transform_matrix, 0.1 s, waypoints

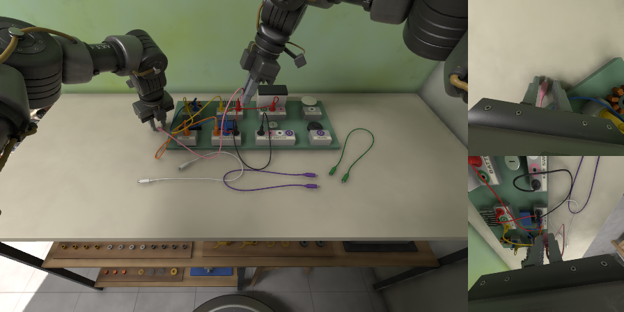R 618 -28 191, -7 34 -94, -98 -21 0, 11. L 696 265 23, 19 17 -97, 65 -76 0, 27. Base. Camera 128 1 536, 64 0 -77, 0 -100 0
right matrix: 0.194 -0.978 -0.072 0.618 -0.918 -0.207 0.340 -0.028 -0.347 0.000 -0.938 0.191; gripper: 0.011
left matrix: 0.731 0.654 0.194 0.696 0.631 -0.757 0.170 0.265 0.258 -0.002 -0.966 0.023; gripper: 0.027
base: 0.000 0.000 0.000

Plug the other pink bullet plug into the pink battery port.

right matrix: 0.192 -0.979 -0.068 0.618 -0.918 -0.203 0.341 -0.028 -0.347 -0.003 -0.938 0.191; gripper: 0.000
left matrix: 0.730 0.654 0.197 0.698 0.631 -0.757 0.170 0.267 0.260 0.001 -0.966 0.013
base: 0.000 0.000 0.001
